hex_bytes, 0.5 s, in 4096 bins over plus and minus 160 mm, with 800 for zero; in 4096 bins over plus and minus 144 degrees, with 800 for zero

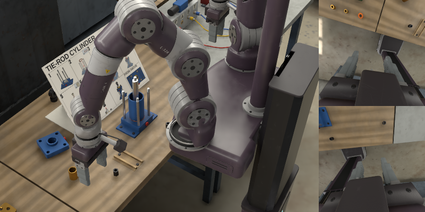R 210 1023 1509, 0 100 -1, 51 1 86, 46. L -177 1019 855, 0 100 1, 50 0 87, 66. Base. Camera 1321, 0 67 74, 100 0 0

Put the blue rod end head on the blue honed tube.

81B7E47FD7FF80080083081B7E480F7FD7FE8004B98C19007BC
